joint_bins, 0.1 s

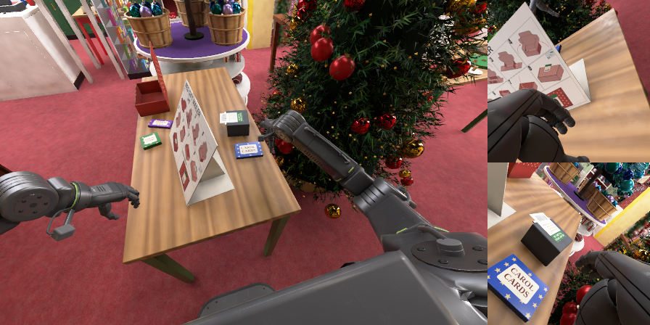R joints 34 39 -34 99 24 -68 38, 604 -247 142, 15 0 -99, 99 -5 15, 81, tips 12 -24 96, 18 103 95, 4 104 97, -11 103 94, -24 100 76. L joints 84 76 -99 125 83 -47 -10, 417 232 170, -1 10 -100, -54 84 9, 37, tips 13 -15 105, 18 -64 105, 3 -64 105, -10 -65 102, -23 -67 92. Torso joints 752. Base. Head -16 51. Camera 126 -21 637, 61 -17 -78, -27 -96 0

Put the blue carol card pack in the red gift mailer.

134 118 125 110 126 133 125 255 128 127 128 128 126 130 128 125 130 128 126 129 128 127 129 128 128 128 128 128 128 128 117 128 128 128 128 128 128 128 128 128 128 128 128 128 128 128 128 128 128 128 128 128
